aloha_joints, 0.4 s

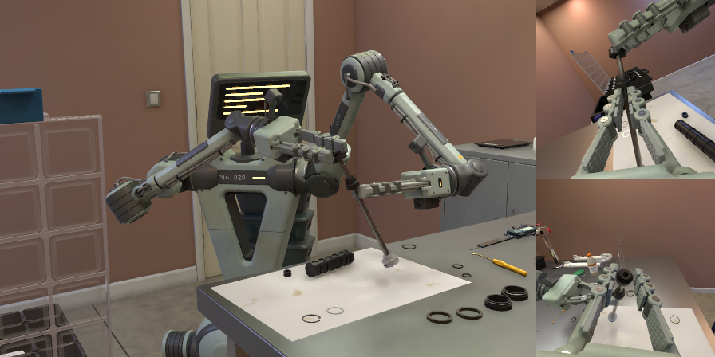R joints 88 -4 -59 87 -139 48 57, 582 322 252, 53 84 -11, 77 -54 -34, 28. L joints 149 19 134 98 93 102 -145, 567 381 176, 66 -75 1, -74 -64 -21, 9. Torso joints 251. Camera 1610 503 402, -94 -27 -19, -27 96 -3
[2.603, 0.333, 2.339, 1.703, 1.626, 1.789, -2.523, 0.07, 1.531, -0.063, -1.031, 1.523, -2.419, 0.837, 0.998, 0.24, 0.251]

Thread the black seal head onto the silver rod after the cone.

[2.604, 0.332, 2.340, 1.703, 1.627, 1.790, -2.523, 0.00, 1.521, -0.066, -1.037, 1.525, -2.429, 0.834, 1.002, 0.00, 0.251]
